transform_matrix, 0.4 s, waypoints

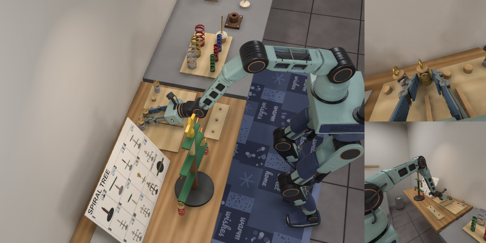R 798 -3 837, 86 -22 -47, -25 -97 0, 38. Base. Camera 540 1231 2435, 5 -60 -80, -100 -2 -5
matrix: 0.450 -0.252 0.857 0.798 -0.120 -0.968 -0.222 -0.003 0.885 -0.003 -0.466 0.837; gripper: 0.038
base: 0.000 0.000 0.000

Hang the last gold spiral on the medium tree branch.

matrix: 0.450 -0.251 0.857 0.800 -0.120 -0.968 -0.220 -0.003 0.885 -0.004 -0.466 0.835; gripper: 0.023
